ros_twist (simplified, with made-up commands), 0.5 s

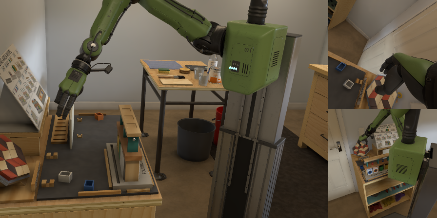R 584 -384 270, 17 -30 -94, 85 53 -1, 46, tips 15 16 125, 24 77 125, 6 77 125, -10 40 67. Base. Camera 1300 496 701, -77 -53 -34, -59 80 8

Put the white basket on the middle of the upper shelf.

twist: {linear: {x: -0.001, y: 0.000, z: -0.099}, angular: {x: 0.00, y: 0.00, z: 0.00}}
gripper: {position: 0.046}
thumb: {thumb_x: 0.000, thumb_y: 0.000, thumb_z: 0.000}
index: {index_x: 0.000, index_y: 0.000, index_z: 0.000}
middle: {middle_x: 0.000, middle_y: 0.000, middle_z: 0.000}
ring: {ring_x: 0.000, ring_y: 0.000, ring_z: 0.000}
cmd_vel: {linear: {x: 0.000, y: 0.000}, angular: {z: 0.000}}
